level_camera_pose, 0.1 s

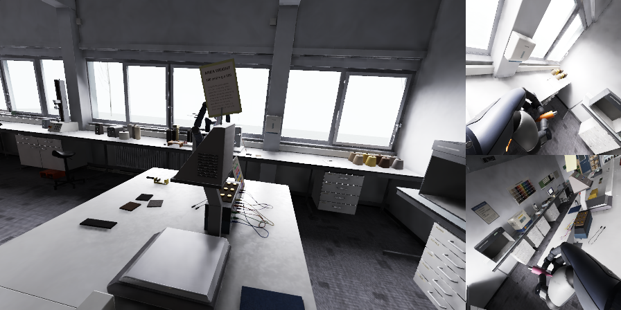R -112 88 2198, 91 38 16, 14 10 -99, 2, tips 18 34 106, 19 57 108, 7 44 64, -10 43 57, -22 41 52. L 116 88 2906, 65 38 -66, -68 -10 -73, 2, tips 18 -34 106, 19 -56 108, 7 -45 63, -10 -43 56, -22 -42 51. Base. Camera 761, 2 25 97, 100 -7 0
R472522799591538516514510401002t500500500i500500500m500500500r500500500l500500500 L529522976565538434432490427002t500500500i500500500m500500500r500500500l500500500 B500500500

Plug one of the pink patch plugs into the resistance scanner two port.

R472522799591538516514510401000t500504498i500496497r500500499 L529522976565538434432490427000t501496498i500505497
